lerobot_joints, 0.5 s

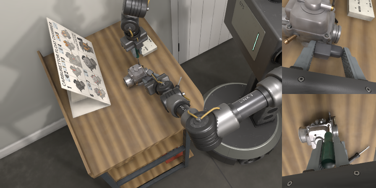R joints 115 17 -116 94 -70 22 56, 551 -159 958, 0 0 -100, -95 -32 1, 18. L joints 85 17 -118 100 -5 -10 -94, 523 -86 834, 20 -79 -57, -97 -24 0, 50. Torso joints 672. Base. Camera 623 654 1989, -3 -50 -86, -96 26 -12
{"right_j1.pos": 114.7, "right_j2.pos": 17.4, "right_j3.pos": -116.0, "right_j4.pos": 94.1, "right_j5.pos": -70.5, "right_j6.pos": 22.4, "right_j7.pos": 56.2, "right_grip.pos": 16, "left_j1.pos": 85.3, "left_j2.pos": 16.7, "left_j3.pos": -118.5, "left_j4.pos": 99.5, "left_j5.pos": -5.4, "left_j6.pos": -9.6, "left_j7.pos": -94.3, "left_grip.pos": 46, "t1.pos": 672.1, "forward.pos": 0.0, "left.pos": 0.0, "turn_left.pos": 0.0}

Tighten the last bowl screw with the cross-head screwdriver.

{"right_j1.pos": 114.0, "right_j2.pos": 17.8, "right_j3.pos": -115.1, "right_j4.pos": 93.6, "right_j5.pos": -71.0, "right_j6.pos": 21.9, "right_j7.pos": 78.4, "right_grip.pos": 13, "left_j1.pos": 85.3, "left_j2.pos": 16.6, "left_j3.pos": -118.5, "left_j4.pos": 99.6, "left_j5.pos": -5.5, "left_j6.pos": -9.9, "left_j7.pos": -94.5, "left_grip.pos": 37, "t1.pos": 672.4, "forward.pos": 0.0, "left.pos": 0.0, "turn_left.pos": 0.0}
